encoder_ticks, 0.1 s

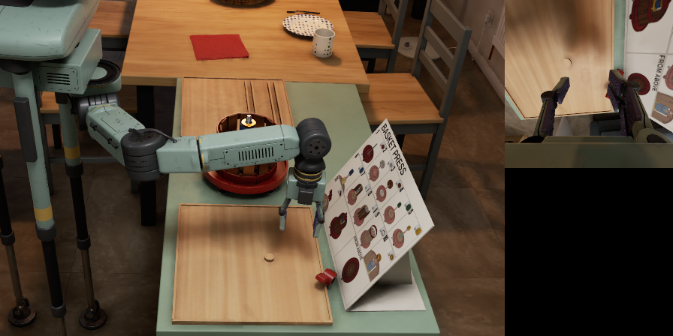R joints 64 103 -85 74 -79 98 -78, 764 -266 136, -1 0 -100, 100 -2 -1, 66. Torso joints 584. Base. Camera 650 -1496 1187, -1 81 -59, 100 6 7
2779,3216,1080,2889,1152,3168,1163,66,584,0,0,2048

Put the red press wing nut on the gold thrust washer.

2736,3202,1056,2781,1126,3155,1130,66,584,0,0,2048
